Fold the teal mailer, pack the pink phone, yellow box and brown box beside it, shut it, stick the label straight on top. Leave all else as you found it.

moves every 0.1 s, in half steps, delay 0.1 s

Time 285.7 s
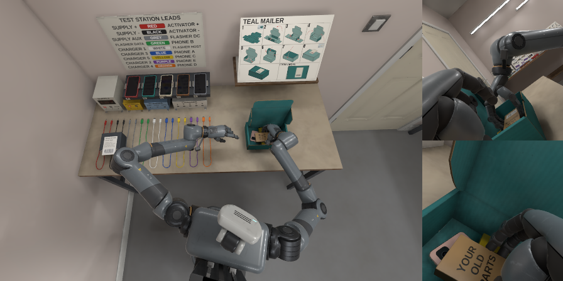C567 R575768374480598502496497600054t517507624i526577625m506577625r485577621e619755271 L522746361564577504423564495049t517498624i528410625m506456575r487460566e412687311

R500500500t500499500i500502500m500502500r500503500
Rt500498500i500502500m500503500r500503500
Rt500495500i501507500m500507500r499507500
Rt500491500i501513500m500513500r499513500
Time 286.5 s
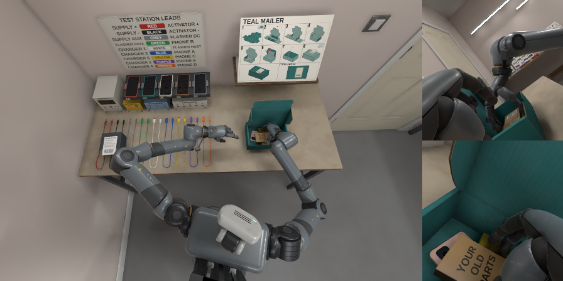C567 R575768374480598502496497600078t516498624i528592625m506592625r483593621e619755271 L522746361564577504423564495049t517498624i528410625m506456575r487460566e412687311

R500462500
R500440497
R500428492
R500428475
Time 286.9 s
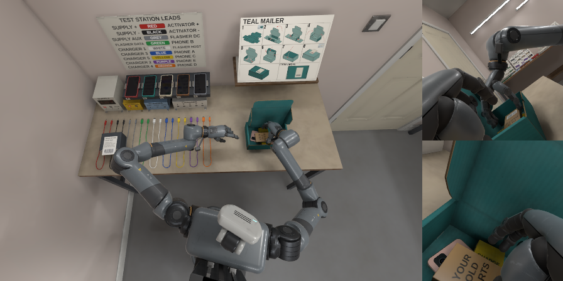C567 R575761374480598503496496600076t517501624i528592625m506593625r483593621e620752273 L522746361564577504423564495049t517498624i528410625m506456575r487460566e412687311

R500440460
R500466469
hold
R500500500
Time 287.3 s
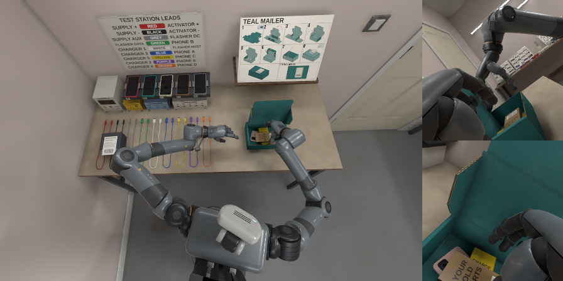C567 R575749368480598503496496600076t517501624i528592625m506593625r483593621e622749273 L522746361564577504423564495049t517498624i528410625m506456575r487460566e412687311

hold
hold
hold
Li500499500m500500501
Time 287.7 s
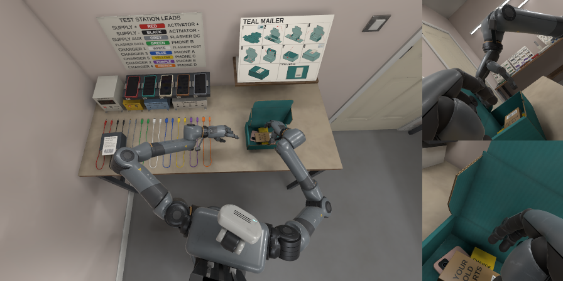C567 R575749368480598503496497600076t517501624i528592625m506593625r483593621e622748273 L522746361564577504423564495049t517498624i528410625m506456575r487460566e412687311

Lt500503500i500495500m500499511r500501505
Lt500508500i501490500m500490531r500497526
Lt500512499i501490500m500462546r498471550
Lt500511498i501490498m500441536r496443548
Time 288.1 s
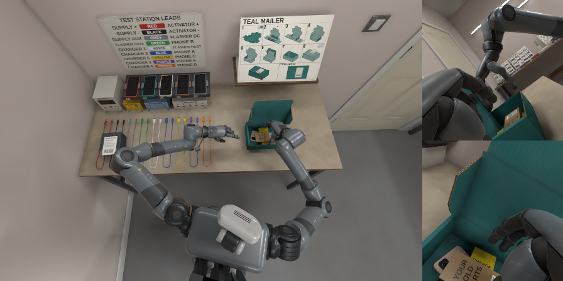C567 R575749368480598502496497600076t517501624i528592625m506593625r483593621e622748273 L522746361564577504423564495056t517502624i528404625m506455589r487462575e412687311

Lm500456517r495444527
Lm500475501r497461504
Lm500488499r498481498
hold
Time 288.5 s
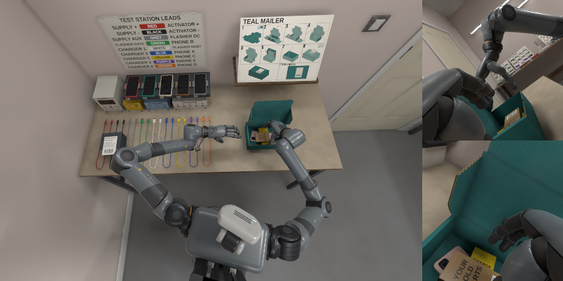C567 R575749368480598502496497600076t517501624i528592625m506593625r483593621e622748273 L522746361564577504423564495096t517512622i529395623m506401625r483402623e412687311

Lm500496500
hold
R500496500
R500492500e500492500 Le500496503
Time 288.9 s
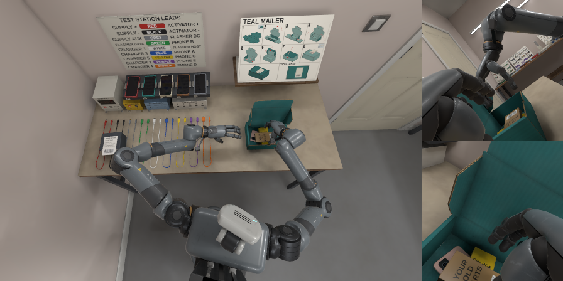C567 R575749368480598502496497600076t517501624i528592625m506593625r483593621e622748273 L522746361564577504423564495096t517513622i529394623m506393625r482393621e412687311

R500488500e501486499
R500486500e501484499 Le503490506
R500484500e500482500 L500502500e503490506
R500478500e500478500 Le504488507
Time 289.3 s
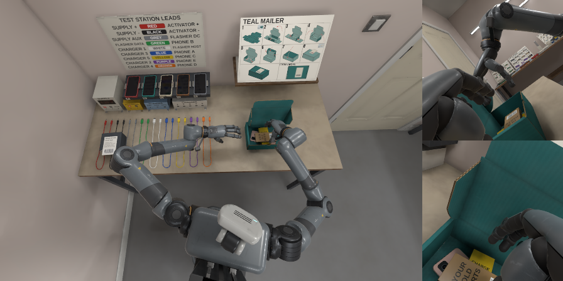C567 R575746368480598503496497600076t517501624i528592625m506593625r483593621e623746273 L522746361564577504423564496096t517513622i529394623m506393625r482393621e412685312

R500474500e500476500 Le503484508
R500472497e500472500 Le504482510
R501470499e500468500 Le506482511
R500468500e500466500 Le506482511
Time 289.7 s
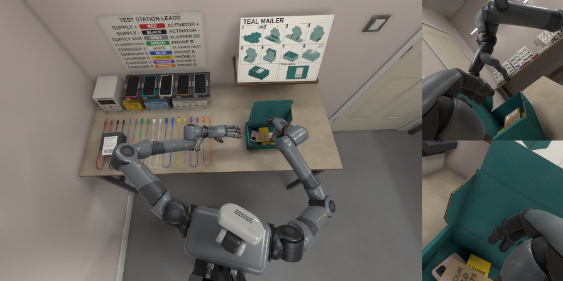C567 R575740368480598502496497600076t517501624i528592625m506593625r483593621e623741273 L522746361564577504423564495096t517513622i529394623m506393625r482393621e413682314

R500464500e500464500 Le506480511
R500460500e500462500 Le507478513
R500458500e500460500 Le509478514
R500458500e500460500 Le507480513
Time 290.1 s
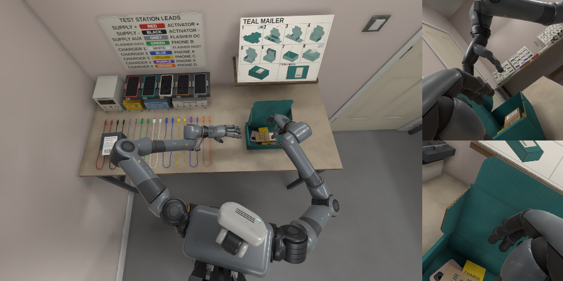C567 R575732368480598503496497600076t517501624i528592625m506593625r483593621e623733273 L522746361564577504424564495096t517513622i529394623m506393625r482393621e415678316

R500458500e500458500 L500502500e507482513
R500456500e500458500 Le509480514
R499454499e500456500 Le510478513
R499454499e500456503 Le510480513
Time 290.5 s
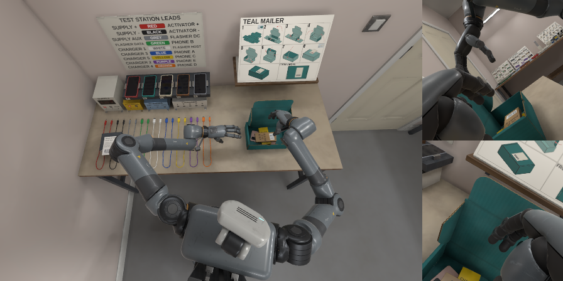C567 R575722368480598503496497600076t517501624i528592625m506593625r483593621e623724274 L522747361564577504423564495096t517513622i529394623m506393625r482393621e416673319

R500454500e500458503 Le509482511
R500456500e500458503 Le509484511
R500458500e500458500 Le509482511
R500458500e500458500 Le511482511
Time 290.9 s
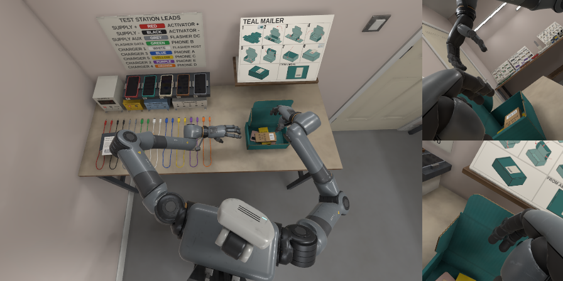C567 R575713368480598502496497600076t517501624i528592625m506593625r483593621e623714274 L522747361564577504423564495096t517513622i529394623m506393625r482393621e418669322

R500458500e500458500 Le511482511
R500460500e500460500 Le510484510
R500460500e500460500 Le511484508
R500462500e500462500 Le511484508
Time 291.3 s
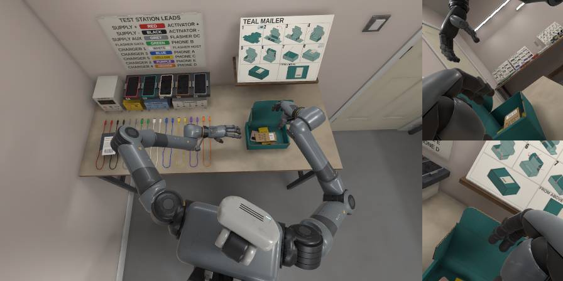C567 R575704368480598502496497600076t517501624i528592625m506593625r483593621e623705274 L522747361564577504423564495096t517513622i529394623m506393625r482393621e421666324

R500464500e499462499 L501498499e511486508
R501468499e499462496 Le511484508
R500470500e500464494 Le513486507
R499474499e500470497 L499500499e510488504
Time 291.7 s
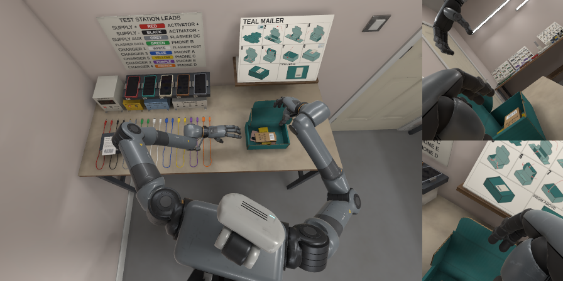C567 R575696368480598503496497600076t517501624i528592625m506593625r483593621e623697274 L522746361564577504423564495096t517513622i529394623m506393625r482393621e423662326

R500478500e500476500 Le507492504
R500480500e501482501 Le506492503
R500482500e501484501 Le506494503
R501486499e500486500 L500498500e504496501
